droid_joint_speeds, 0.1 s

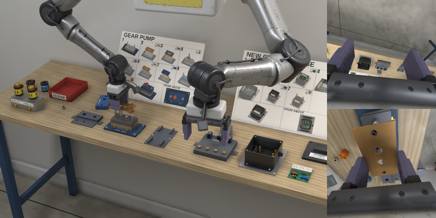R joints -17 57 -73 117 -2 -59 -2, 19 -272 118, -1 -1 -100, 99 -12 -1, 56. L joints 53 34 -48 85 57 -103 36, 585 258 414, 0 0 -100, 0 -100 0, 94. Torso joints 751. Base. Camera 1737 584 1206, -80 -31 -51, -34 94 -4

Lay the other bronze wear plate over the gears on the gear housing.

[-0.01, -0.01, 0.00, -0.02, -0.02, 0.01, 0.01, 0.51, 0.00, 0.00, 0.00, 0.01, 0.00, 0.00, 0.00, 0.00, -0.001, 0.000, 0.000, 0.00]
